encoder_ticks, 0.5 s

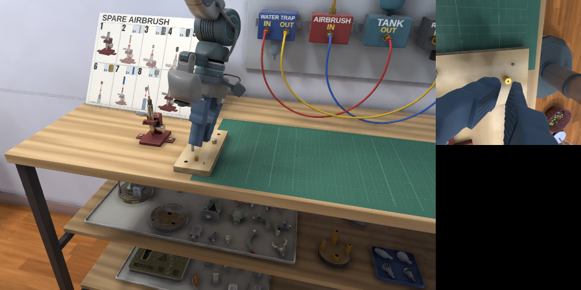R joints 10 75 66 -3 58 -96, 607 -116 63, -34 1 -94, -94 3 34, 11. Torso joints 336. Camera 72 -469 417, 76 42 -50, 49 -87 1
2163,2902,2804,2009,2704,956,11,336

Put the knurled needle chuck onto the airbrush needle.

2165,2910,2813,2008,2688,956,11,336
